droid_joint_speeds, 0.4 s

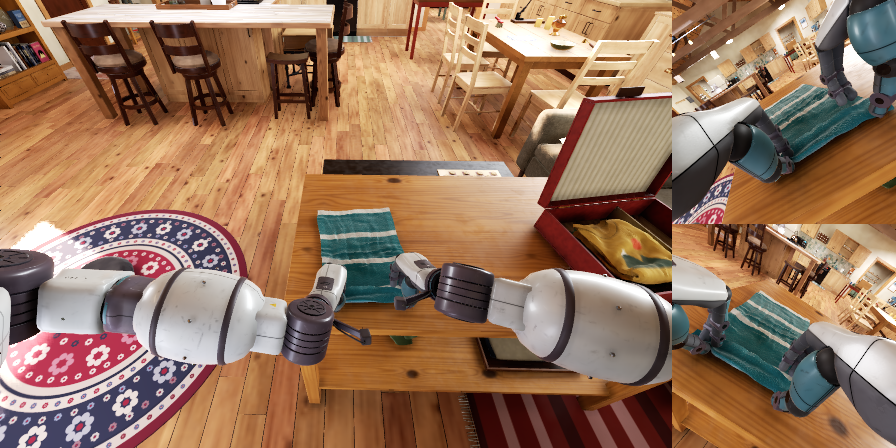R joints 68 59 -76 129 19 -65 76, 578 -159 827, 7 9 -99, 99 8 8, 39, tips 21 28 154, 29 87 155, 6 88 155. L joints 85 38 -105 124 -3 -79 101, 582 -4 806, 29 -9 -95, -95 9 -30, 0, tips 23 -43 154, 30 -64 155, 7 -60 153. Torso joints 482. Base. Head 0 45. Camera 196 0 1448, 71 0 -71, 0 -100 0

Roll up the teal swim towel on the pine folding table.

[-0.02, 0.00, 0.00, 0.00, -0.03, 0.01, 0.01, 0.67, 0.000, 0.000, 0.000, 0.000, 0.000, 0.000, 0.000, 0.000, 0.000, 0.00, 0.00, 0.00, 0.00, 0.00, 0.00, 0.00, 1.00, 0.000, 0.000, 0.000, 0.000, 0.000, 0.000, 0.000, 0.000, 0.000, 0.000, 0.000, 0.000, 0.000, 0.00, 0.00]
